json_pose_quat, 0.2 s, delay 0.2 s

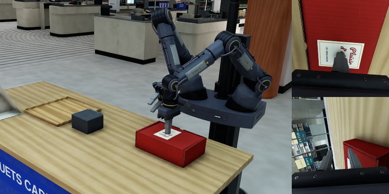R 476 -167 162, 88 -10 -47, -47 5 -88, 39. L 534 -40 91, 0 0 -100, 99 -12 0, 0. Base. Camera 1715 578 702, -80 -50 -32, -55 84 5
{"right": {"position": [0.476, -0.167, 0.162], "rotation": [0.343, -0.572, 0.640, -0.383], "gripper": 0.039}, "left": {"position": [0.534, -0.040, 0.091], "rotation": [0.001, -0.747, -0.665, 0.001], "gripper": 0.000}, "base": [0.000, 0.000, 0.000]}

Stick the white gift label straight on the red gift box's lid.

{"right": {"position": [0.502, -0.220, 0.181], "rotation": [0.343, -0.572, 0.640, -0.382], "gripper": 0.101}, "left": {"position": [0.533, -0.041, 0.086], "rotation": [0.002, -0.747, -0.665, 0.001]}}
